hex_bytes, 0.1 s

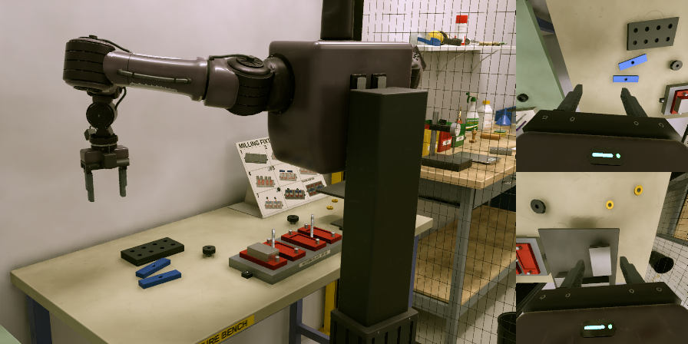R 359 433 1871, 0 100 0, 62 0 78, 66. L -383 397 1297, 0 100 0, 83 0 56, 72. Base. Camera 1500, 0 25 97, 100 -1 0

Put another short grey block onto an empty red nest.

8037F4862800800800676800800800800800800591800800800
